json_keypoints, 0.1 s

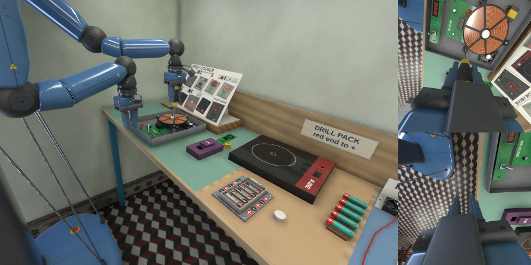R 350 -138 972, 0 0 -100, 99 15 0, 24. L 587 -99 1041, 0 0 -100, 99 16 0, 30. Base. Camera 80 -840 1295, 61 67 -43, 76 -65 7
{"right": {"points": [349.2, -138.0, 1091.7, 327.9, -141.3, 971.6, 371.4, -134.9, 971.8]}, "left": {"points": [587.2, -99.0, 1161.3, 611.6, -94.9, 1041.2, 562.2, -102.8, 1041.3]}, "base": [0.0, 0.0, 0.000]}

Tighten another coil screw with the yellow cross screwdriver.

{"right": {"points": [349.3, -138.0, 1091.6, 328.1, -141.4, 971.5, 371.6, -135.0, 971.6]}, "left": {"points": [585.1, -98.8, 1156.9, 594.8, -100.4, 1036.9, 575.0, -96.6, 1037.0]}}
